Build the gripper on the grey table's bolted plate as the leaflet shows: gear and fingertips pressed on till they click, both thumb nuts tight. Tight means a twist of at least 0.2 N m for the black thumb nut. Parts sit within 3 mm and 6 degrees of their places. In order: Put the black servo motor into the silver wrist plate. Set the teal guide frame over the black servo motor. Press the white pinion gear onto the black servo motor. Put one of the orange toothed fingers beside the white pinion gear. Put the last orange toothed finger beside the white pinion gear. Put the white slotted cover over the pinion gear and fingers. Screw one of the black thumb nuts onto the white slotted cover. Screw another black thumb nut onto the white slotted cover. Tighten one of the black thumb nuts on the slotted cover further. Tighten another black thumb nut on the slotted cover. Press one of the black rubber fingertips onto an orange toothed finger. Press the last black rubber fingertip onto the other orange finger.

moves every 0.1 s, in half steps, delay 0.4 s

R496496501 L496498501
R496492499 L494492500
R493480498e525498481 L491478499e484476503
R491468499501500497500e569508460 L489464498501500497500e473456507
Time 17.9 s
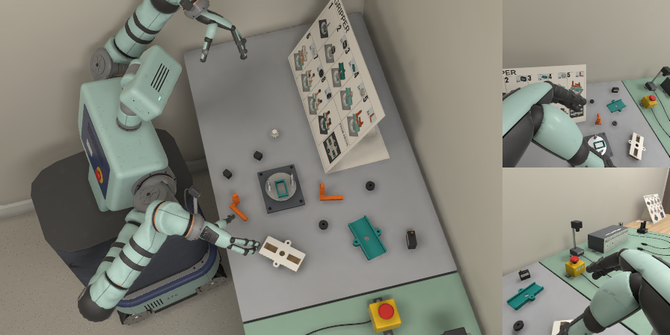C563 R468896411563567540559492420081t513490603i518589604m503590605e377909372 L460838498501563422407471475081t513510603i518411604m503411605e418863567

R491458499e608510450 L488454496e472446505
R496450499e635500462 L493450498e475446500
R499444503e633484480 L497444503e477444493
R499446504e606474493 L500448506e481450494
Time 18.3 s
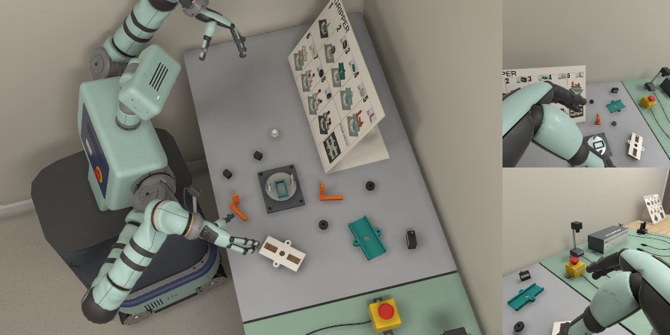C563 R467894410563566540559492420081t513490603i518589604m503590605e379910371 L460834498501563422407471475081t513510603i518411604m503411605e416860567

R500452506e574468500 L498456505e484454497
R499456504e549464502 L497460503e487458498
R497454503e528458501 L496456501e487456494
R496454501e510454499 L496456501e487456494
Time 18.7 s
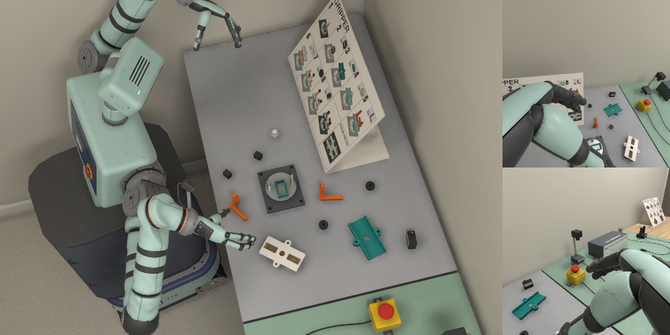C563 R466883410564565541559492420081t513490603i518589604m503590605e404910362 L458823497501563423407472475081t513510603i518411604m503411605e410847566

R498458501e501458497 L498460501e490460495
R499458503e501458497 L501460502e492460494
R499456504e499454498 L501456504e489458493
R499456503498500501500e499454496 L502458506e489458493
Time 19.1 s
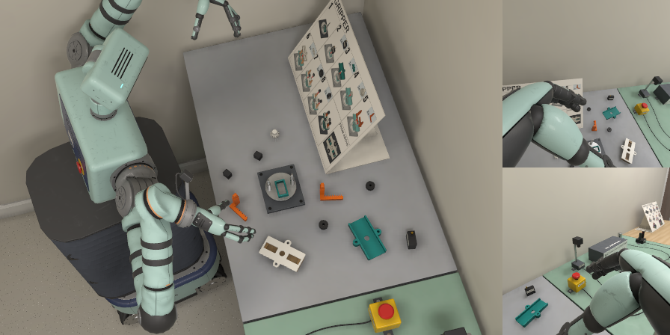C563 R467873410564566541559492420081t513490603i518589604m503590605e416902362 L458813497501563423407472475081t513510603i518411604m503411605e406837565

R499462503e492458494 L501464504e492462496
R499472503e478460493 L501472504498500501500e497468503
R499484503e471470491 L501484504e499482504
R499494503500500500500e479486494 L499496504
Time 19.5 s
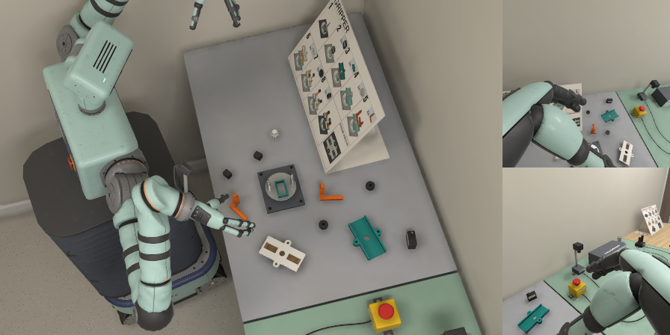C563 R467864410564566540559492420081t513490603i518589604m503590605e416892362 L459805497501563423407472475081t513510603i518411604m503411605e403827564

L499500504
hold
hold
hold
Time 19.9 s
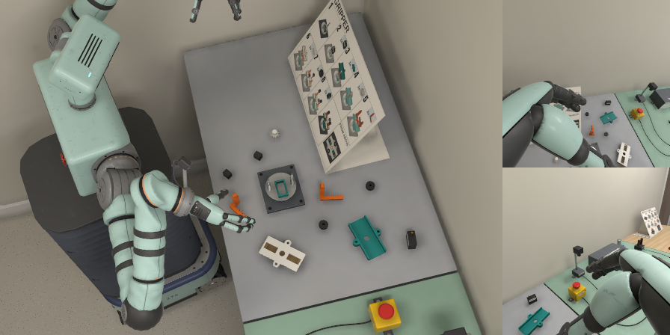C563 R467859410563566540559492420081t513490603i518589604m503590605e411883360 L460800498501563422407471476081t513510603i518411604m503411605e402820565

B499498501
B496491503
B492482507
B489472512
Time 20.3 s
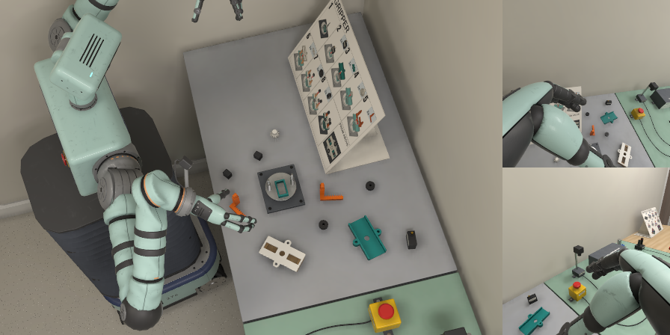C563 R468859411563567540559492420081t513490603i518589604m503590605e410882360 L461801498501563422407471476081t513510603i518411604m503411605e402820565

B485462515
B481454518
B479449520
B478444522
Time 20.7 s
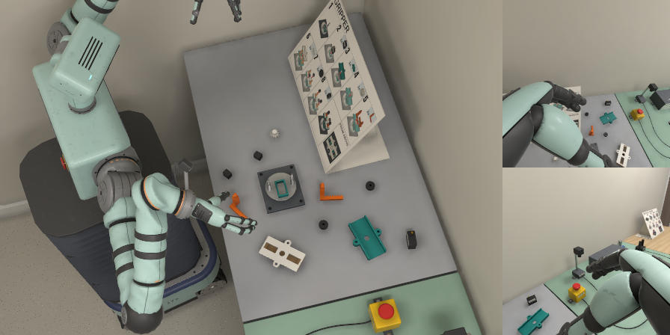C563 R469859408563567540560491421081t513490603i518589604m503590605e412883356 L460801496502562422408471474081t513510603i518411604m503411605e401820560

B477441524
B476440524
B477441523
B478444522
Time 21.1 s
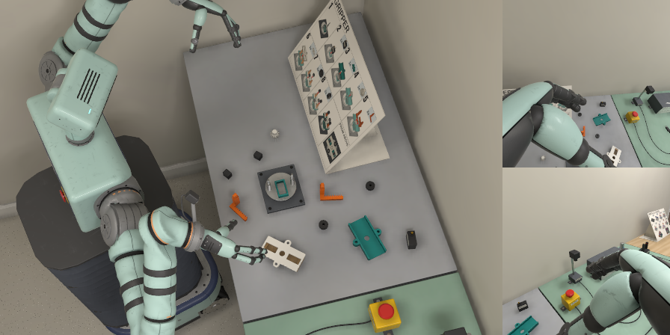C563 R474859390560566544565492424081t513490603i518589604m503590605e419883338 L460800476507563422409472469081t513510603i518411604m503411605e398820541

B479449520
B482455518
B485462515
B488471511
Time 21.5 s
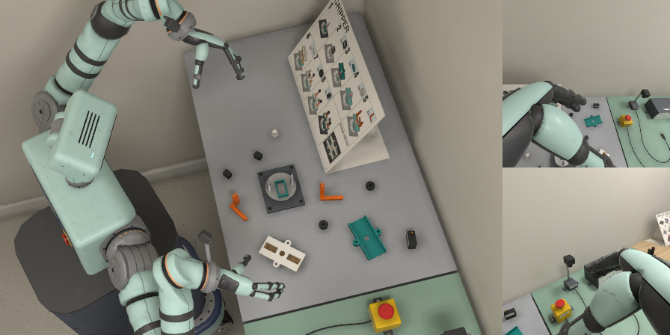C563 R483859370557566549570492429081t513490603i518589604m503590605e432883314 L463800455513563423412471462081t513510603i518411604m503411605e395820516

B492482508
B497492504
hold
hold
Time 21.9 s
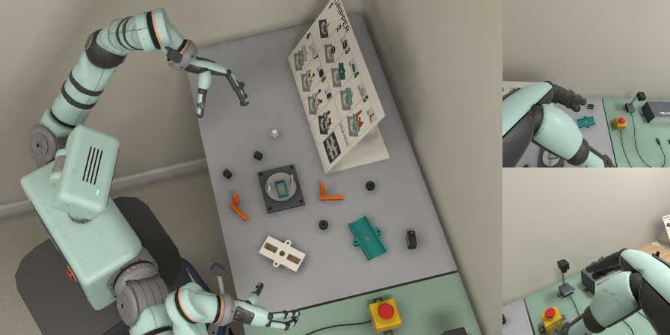C563 R490860354554566552574492433081t513490603i518589604m503590605e444882294 L465800439517563424414472457081t513510603i518411604m503411605e394820493

hold
hold
hold
hold
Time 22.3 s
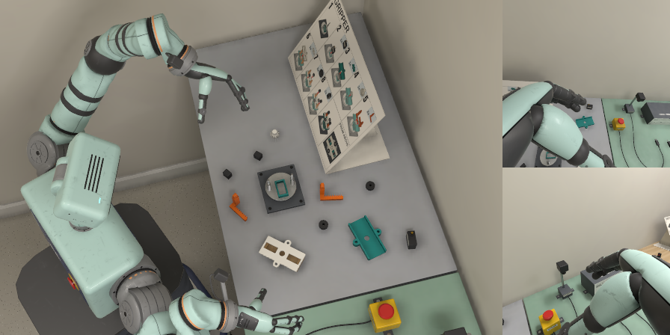C563 R490859354554566552575492434081t513490603i518589604m503590605e445881292 L465800438517563424414471457081t513510603i518411604m503411605e394820492

hold
hold
hold
hold
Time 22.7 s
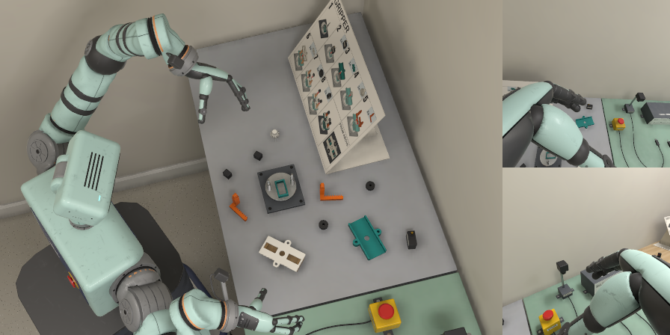C563 R491859353554566552575492434081t513490603i518589604m503590605e445883292 L465800437517563424414471457081t513510603i518411604m503411605e394820491

L499498503
L505506520501500496500
L511516549503502490500
L518528583506504487500
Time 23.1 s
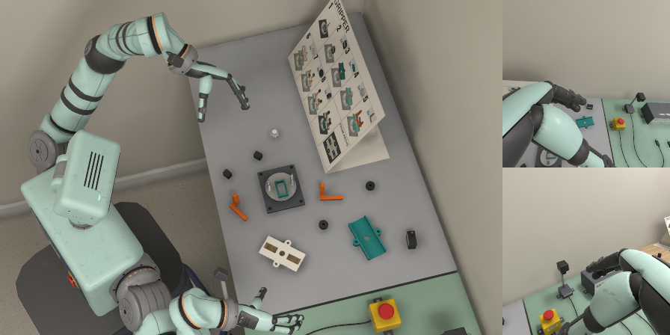C563 R491859354554566552575492434081t513490603i518589604m503590605e445882293 L465800438517563424414471457081t513510603i518411604m503411605e394820491

L524544612509504484500e486546570
L527564634512502481500e474560585
L522584651519502476500e465578595
L511606663528502476500e453592597
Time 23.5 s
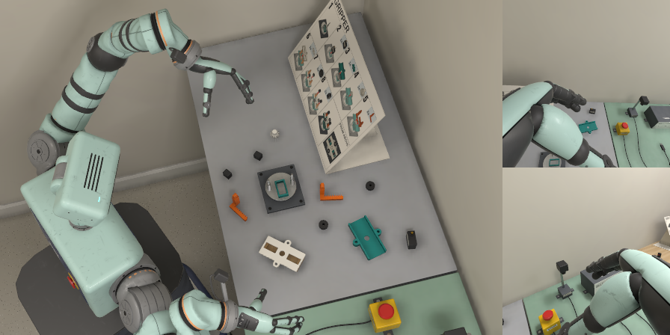C563 R491859354554566552575492434081t513490603i518589604m503590605e445882293 L469805448520564425412478458081t513510603i518411604m503411605e394826499

L495628671536500477500e432598593
L478646670547500477500e408598584
Re499500498 L456662663557502482500e392598569
L434668645566506488500e382590551
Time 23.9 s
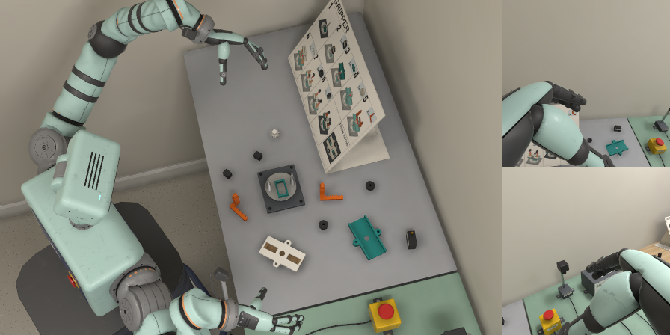C563 R491859354554566552575492434081t513490603i518589604m503590605e445882293 L474821477529568433410496458081t513510603i518411604m503411605e389837514

L416670624571510497500e369574532
L407664598569512504500e376552513
L402650572565514510500
L404632546559514512500
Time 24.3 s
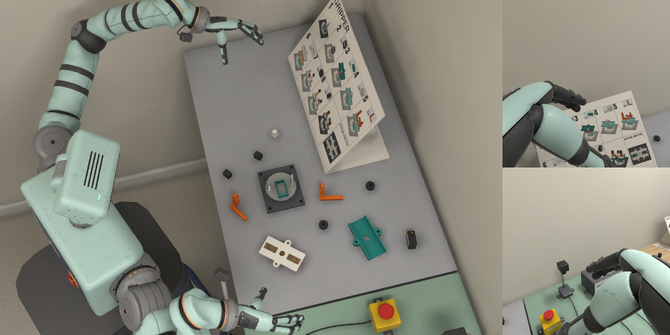C563 R491859354554566552575492434081t513490603i518589604m503590605e445883292 L469855515541583462411527463081t513510603i518411604m503410605e369859533

L411612524548516511500
L420592508540516512500
L431576496531516510500e445494481
L440560487522516509500e454494482
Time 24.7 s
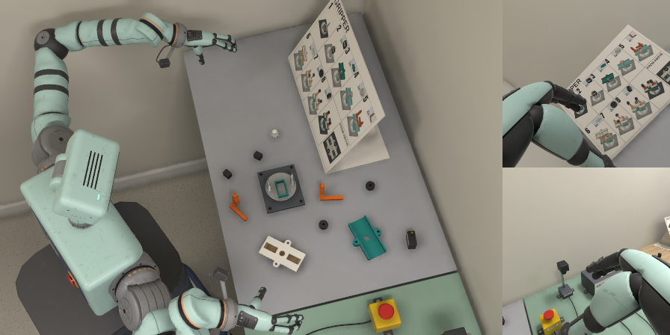C563 R490859354554566552575492434081t513490603i518589604m503590605e445883292 L448892537537593505408538489081t513510603i518411604m503410605e340871537

L452546483518514509500
L464532483513512506500
L476522485508508504500
L489508491503504503500
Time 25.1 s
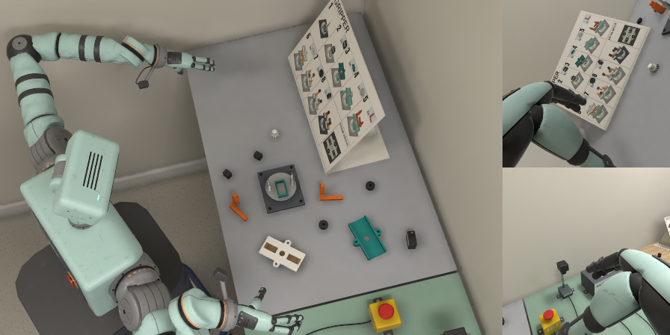C563 R490859354554566552575492434081t513490603i518589604m503590605e445883292 L431912538533590528406531512081t513510603i518411604m503410605e323871532

L497500497
hold
hold
hold
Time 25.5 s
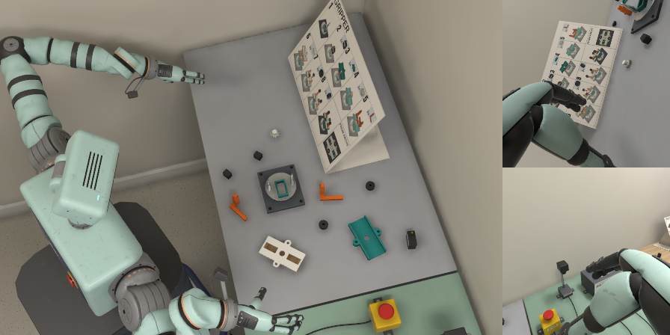C563 R490859354554566552575492434081t513490603i518589604m503590605e445883292 L424918535533588533406527522081t513510603i518411604m503410605e317868529

hold
L497496499
L495494498
hold
L497494499
hold
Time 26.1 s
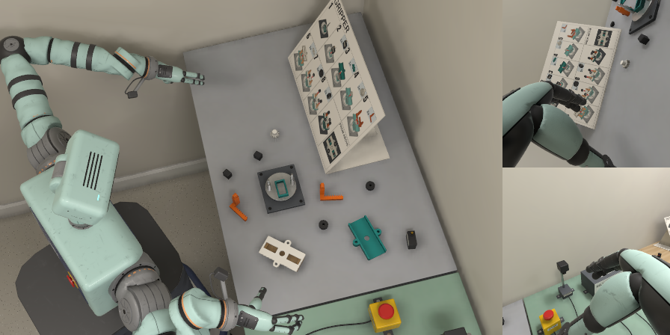C563 R490859354554566552575492434081t513490603i518589604m503590605e445882292 L424919535532589533406526522081t513510603i518411604m503410605e317868529

hold
hold
Lm500503500
Li498500500m500520498
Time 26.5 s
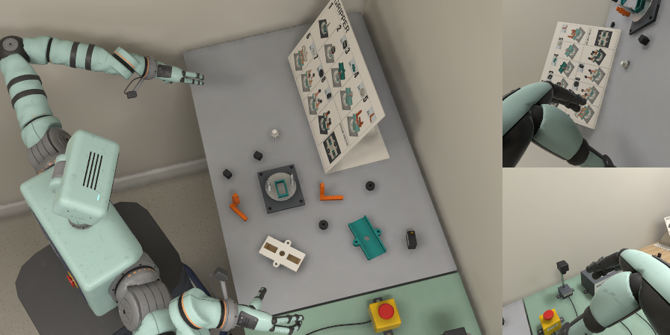C563 R490859354554566552575492434081t513490603i518589604m503590605e445882292 L424918535532589533406526522081t513510603i518411604m503410605e317867529

Li496500500m500543483
Li496500500m501546463
Li497500500m502529463
Lm501511477
hold
Lm500501496
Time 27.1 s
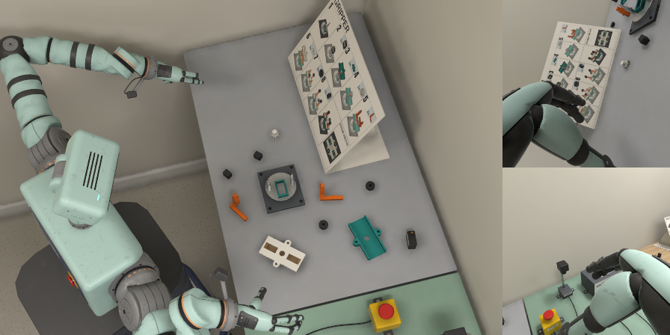C563 R490859354554566552575492434081t513490603i518589604m503590605e445882292 L424918535532589533406526522070t513510603i515411604m503444596e317867529

hold
R498498501
R503500508498496501500
R506504519499492503500
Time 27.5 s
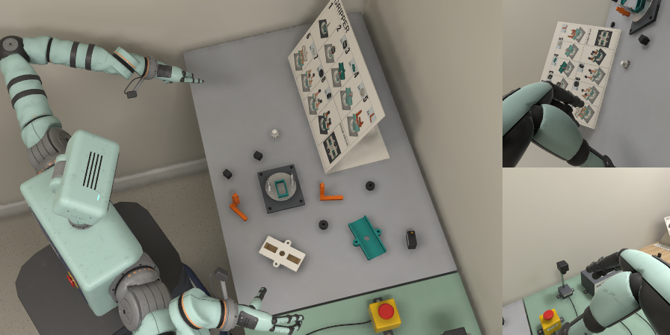C563 R490859354554566552575492434081t513490603i518589604m503590605e445882292 L424918535532589533406526522061t513510603i513411604m505463565e317867529

R512510530498488505500
R516514539495482504500
R519516550495478504500
R523520560493474504500
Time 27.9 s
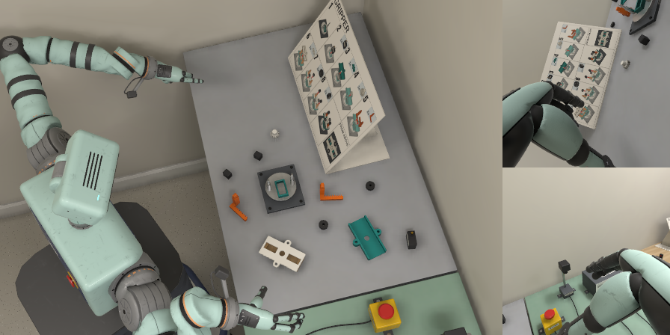C563 R491860357551567553577492436081t513490603i518589604m503590605e446882293 L424918535532589533406526522061t513511603i513411604m505463563e317867529

R522524571491470503500
R522528577487468500500
R522530583485466499500
R523534585484462495500e537482528
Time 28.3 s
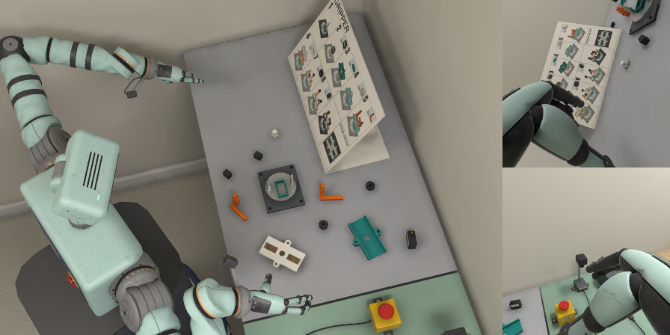C563 R495864366542571557585492447081t513490603i518589604m503590605e451882295 L424918535532589533406526522061t513511603i513411604m505463563e317867529

R522538583482460491500e538488531
R522540581481460488500e532480527
R521544573478458484500e526474527
R520548565475458481500e522474522
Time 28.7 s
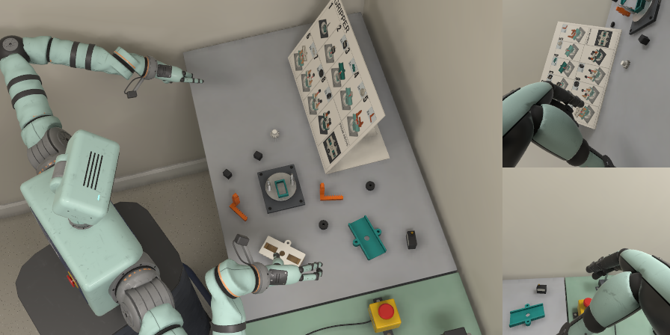C563 R500871384527578557595489471081t513490603i518589604m503590605e458877300 L424918535532589533406526522061t513511603i513411604m505463563e317867529

R523550554475460477500e516468522
R524552540474460473500e510468518
R526554525472460474500e505468513
R527554510470462474500e501470510
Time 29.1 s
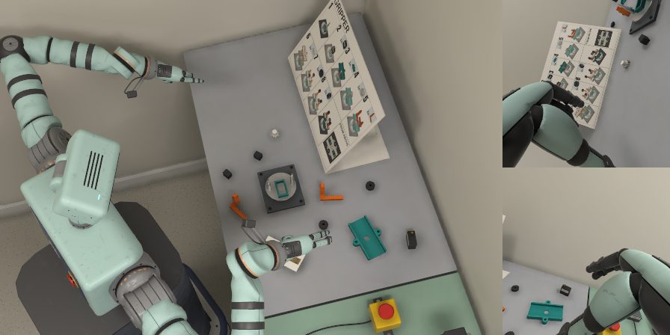C563 R506882401518586549597478504081t513490603i518589604m503590605e466871307 L424918535532589533406526522061t513511603i513411604m505463563e317867529

R526552495469462472500e496470508
R526548483471464472500e490468501
R524546471472466474500e487472500
R521542461473470477500e482472498
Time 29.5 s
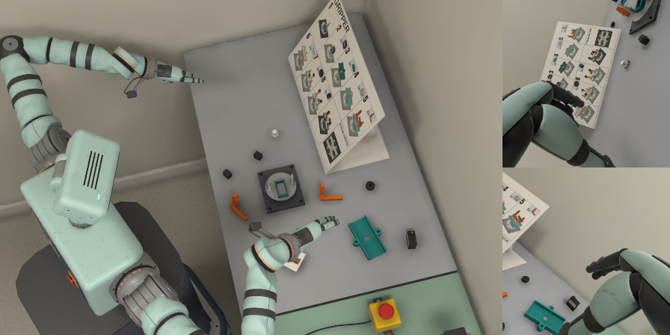C563 R512895409522591534585465539081t513490603i518589604m503590605e468863311 L424918535532589533406526522061t513511603i513411604m505463563e317867529

R516540454475472481500e482478496
R511536452477474482500e483484493
R507530453480478486500e483486493
R503528454482482489500e485488493
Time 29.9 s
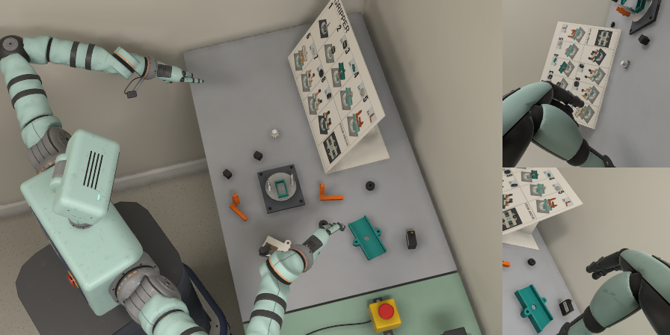C563 R518906404533592521563462568081t513490603i518589604m503590605e466856311 L424918535532589533406526522061t513511603i513411604m505463563e317867529

R500522458484484491500e485492493
R498516465489488493500
R497512473492492494500
R496508482493494498500
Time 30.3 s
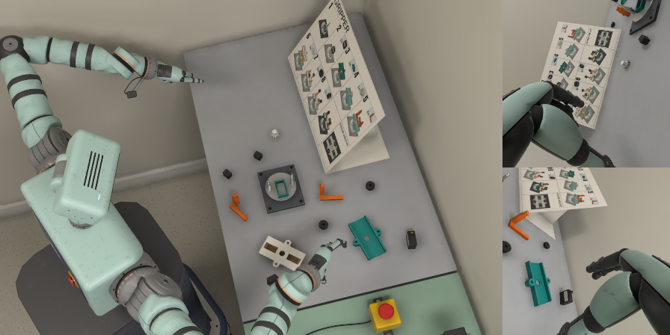C563 R521914394541590513544468584081t513490603i518589604m503590605e462851310 L424918535532589533406526522061t513511603i513411604m505463563e317867529

R497502491
R497500497500500500500
R497498499
hold
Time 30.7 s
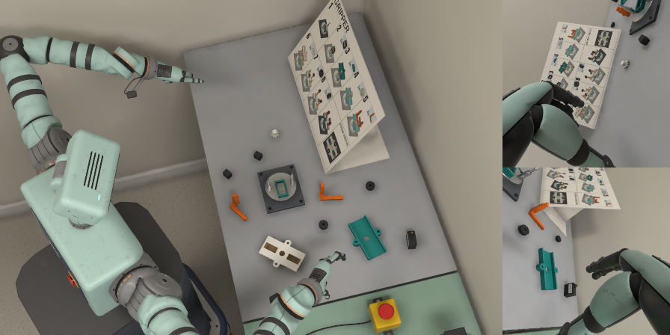C563 R521918387545589509534474590081t513490603i518589604m503590605e458849309 L424918535532589533406526522061t513511603i513411604m505463563e317867529

hold
hold
hold
R497496497
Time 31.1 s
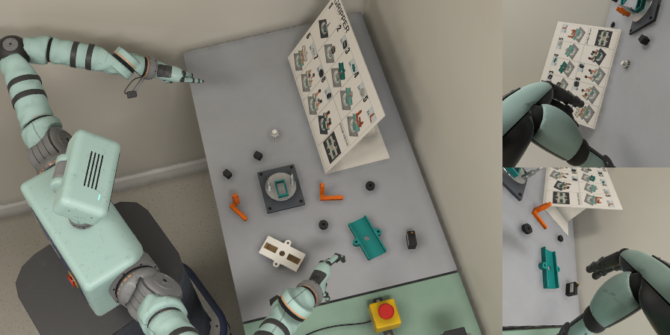C563 R521918386545589509534474590081t513490603i518589604m503590605e458849309 L424918535532589533406526522061t513511603i513411604m505463563e317867529

R495494498
hold
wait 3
Ri499500500m500490501
Ri497500500m500463490
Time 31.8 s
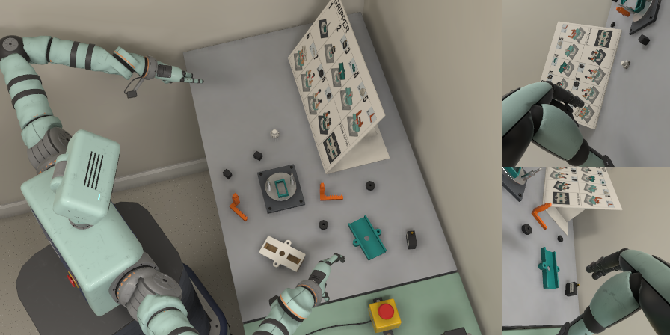C563 R521918386545589509534474590081t513490603i518589604m503590605e458848309 L424918535532589533406526522061t513511603i513411604m505463563e317867529

Ri496500500m501451469
Ri496500500m502463462
Rm501483471
hold
Rm500498494
Rm500500496
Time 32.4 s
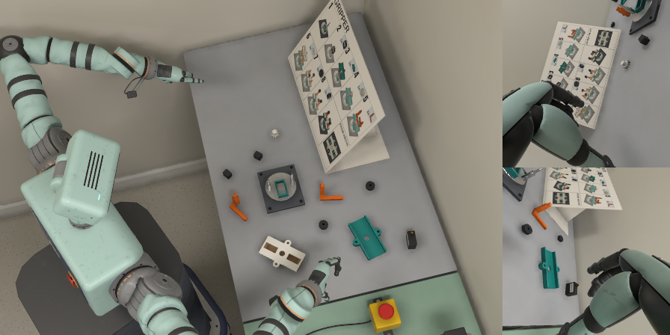C563 R521918386545589509534474590065t513490603i514589604m504545586e458848309 L424918535532589533406526522061t513511603i513411604m505463563e317867529

R508500504497498499500t500505501i500495501
R524502515495494498500t500510501i500489501
R544506529495490498500t500512501i500488501
R562508540494488496500t500513500i500492499
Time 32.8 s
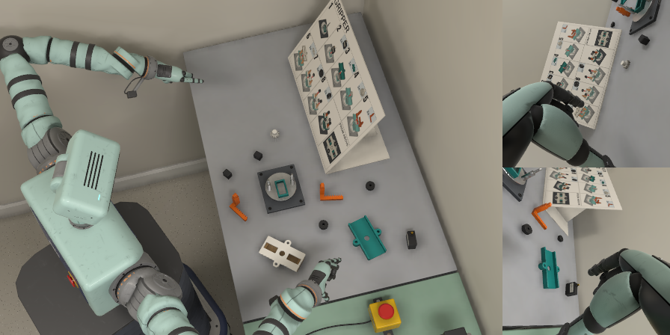C563 R521918386545589509534474590060t513489603i513588604m505536565e458848309 L424918535532589533406526522061t513511603i513411604m505463563e317867529

R575510546494486494500t500504501i500501500e564594520
R578512549494484494500t501517500i501487500m500500498e565590537
R577512552494482494500t500503500i500497500m500500499
R575516553493482492500t500512499i500488499m500500499
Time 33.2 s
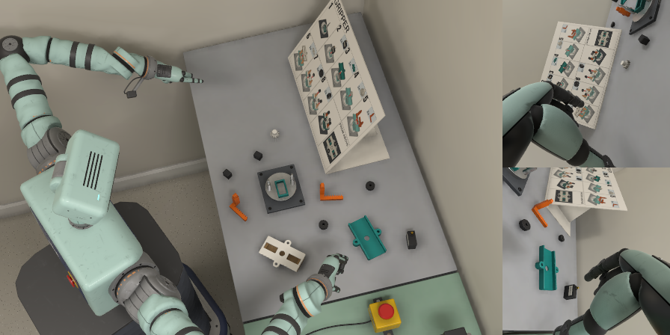C563 R528920391546588508529477593043t513500605i513575606m505537563e463853311 L424918535532589533406526522061t513511603i513411604m505463563e317867529

R575516553491484492500t499495499i499504499m500500501
R577518552491484492500
R577520552489484493500i500506500
R574526551487486492500
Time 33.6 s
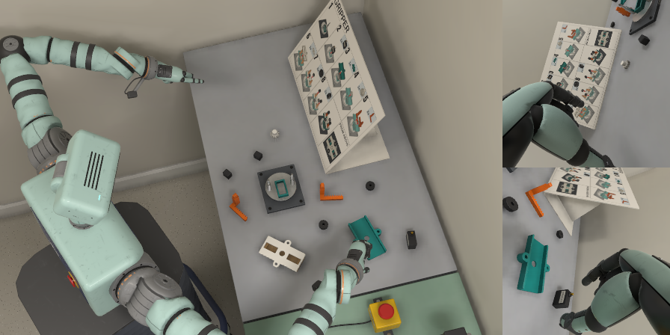C563 R546924402548587510516481597029t513511605i513568606m505537562e477873317 L424918535532589533406526522061t513511603i513411604m505463563e317867529

R569528548485488493500
R559530543484490495500
R543532534485492494500
R526528521488496496500
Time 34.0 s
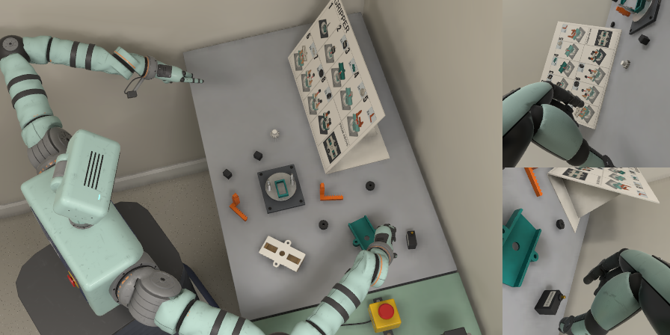C563 R565930415550586509501489599035t512507604i513571605m505537563e490890341 L424918535532589533406526522061t513511603i513411604m505463563e317867529

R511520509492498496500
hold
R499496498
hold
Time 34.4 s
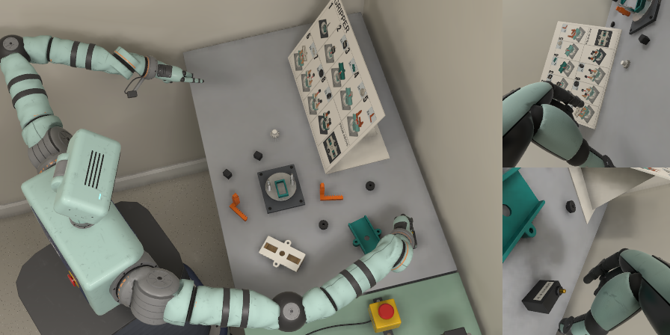C563 R575938422551586505494497600035t512507604i513572606m505537563e493894360 L424918536532589533406526522061t513511603i513411604m505463563e317867529

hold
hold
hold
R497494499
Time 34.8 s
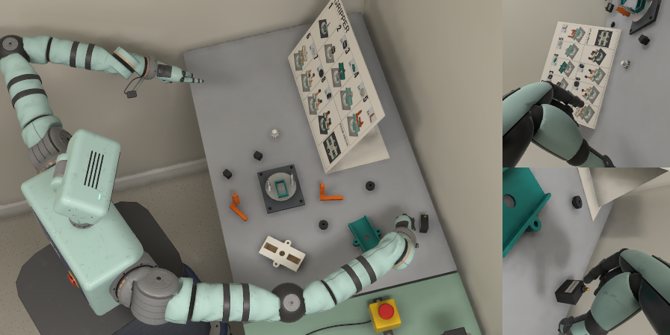C563 R576940422552586504493500600035t512507604i513572606m505537563e493895365 L424918535532589533406526522061t513511603i513411604m505463563e317867529

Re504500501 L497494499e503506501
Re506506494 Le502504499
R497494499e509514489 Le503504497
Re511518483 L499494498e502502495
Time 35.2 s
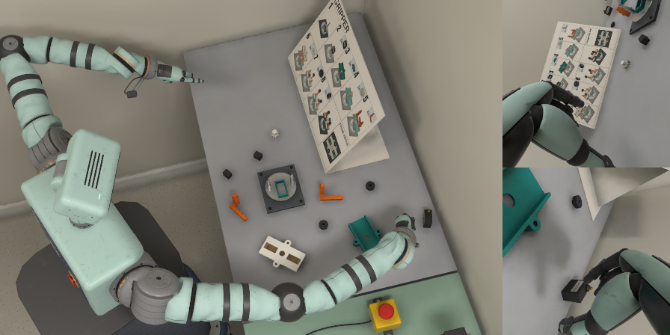C563 R577940423552586503494500600035t512507604i513572606m505537563e493895365 L424918535532589533406526522061t513511603i513411604m505463563e317867529

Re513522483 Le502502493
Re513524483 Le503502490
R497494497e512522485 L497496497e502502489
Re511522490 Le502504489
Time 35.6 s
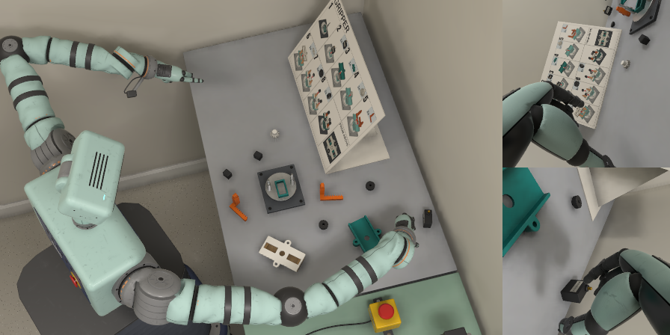C563 R576939423552585503494500600035t512507604i513572606m505537563e494896363 L424918535532589533406526522061t513511603i513411604m505463563e317867528

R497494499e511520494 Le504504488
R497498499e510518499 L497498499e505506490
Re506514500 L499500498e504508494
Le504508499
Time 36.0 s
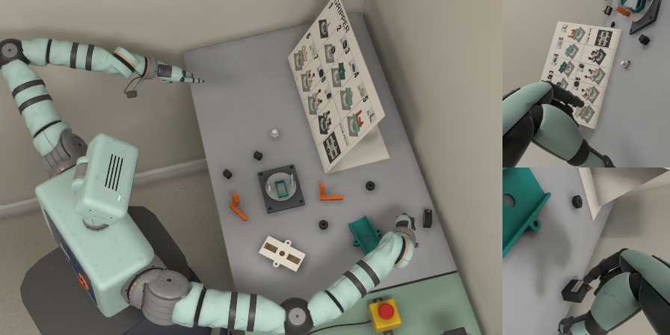C563 R576939422552585503494500600035t512507604i513572606m505537563e497901358 L424918535532589533406526522061t513511603i513411604m505463563e317866526

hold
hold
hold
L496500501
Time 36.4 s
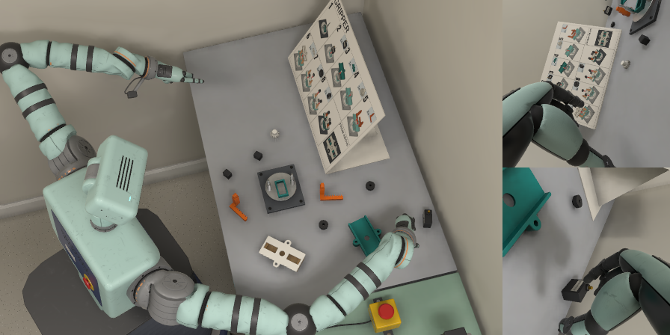C563 R577940422552585503494500600035t512507604i513572606m505537563e498904356 L424918535532589533406526522061t513511603i513411604m505463563e317866523

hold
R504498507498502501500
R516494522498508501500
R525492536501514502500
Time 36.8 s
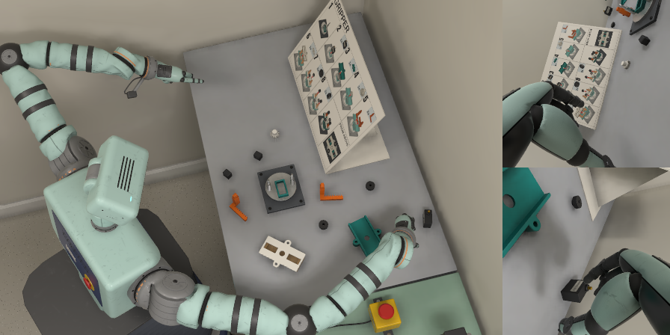C563 R576939422552585503494500600035t512507604i513572606m505537563e499905355 L424918535532589533406526522061t513511603i513411604m505463563e317866522

R534492543500518500500
R531498542499518498500
R522504535499514498500 L497498499
R513504521499510498500
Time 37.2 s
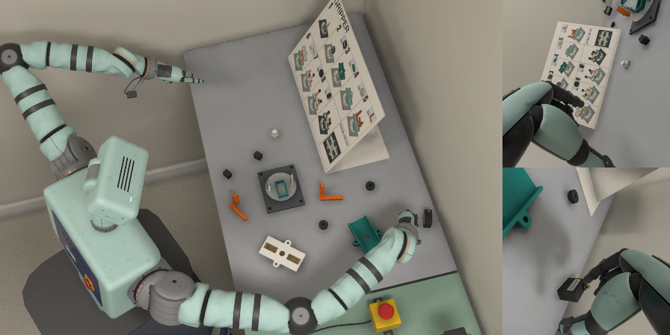C563 R579939426551586501498500600035t512507604i513572606m505537563e499904360 L424918535532589533406526522061t513511603i513411604m505463563e317866522

R504500507
hold
hold
hold
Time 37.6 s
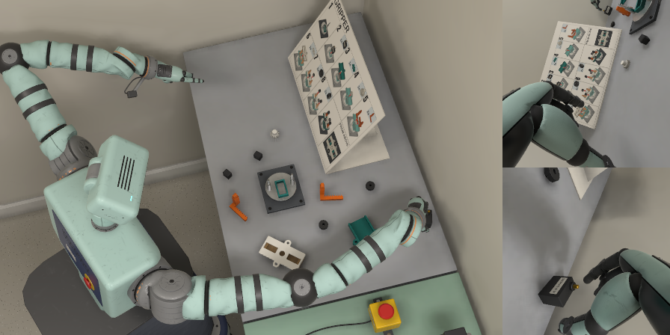C563 R586940434550586495510501600035t512507604i513572606m505537563e500903378 L424918535532589533406526522061t513511603i513411604m505463563e317866522

hold
hold
R495498498
hold
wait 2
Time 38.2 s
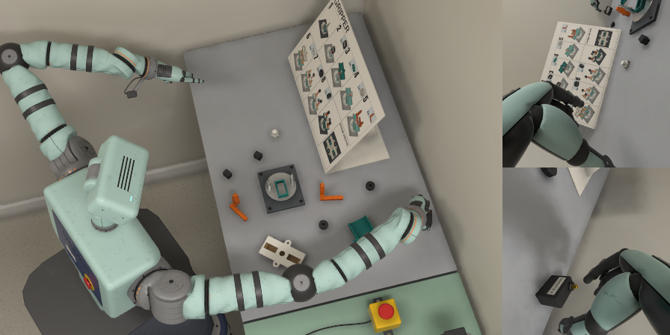C563 R587940434551586494510501599035t512507604i513572606m505537563e500903379 L424918535532589533406526522061t513511603i513411604m505463563e317866522

R495496498507506502500t500506500i500496500
R497494497514512504500i500490500
R499496496519516506500t500506500
R499494498522520509500t500504500i500495500
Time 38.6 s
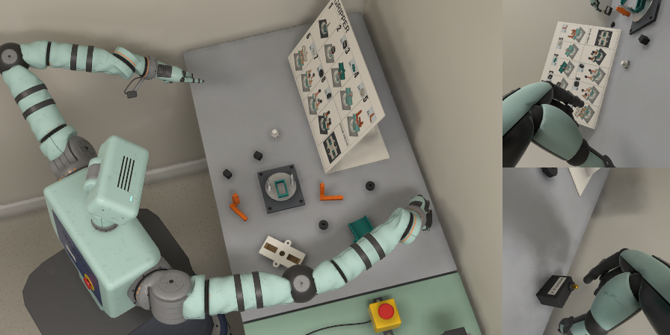C563 R586940434551586494510501599035t512507604i513572606m505537563e500903379 L424918535532589533406526522061t513511603i513411604m505463563e317866522

R499496498524522509500t500504500i500498500
R499496498524522509500
R499494498525524511500i500495499
R499496498523524511500t501508499i501489498m500500498
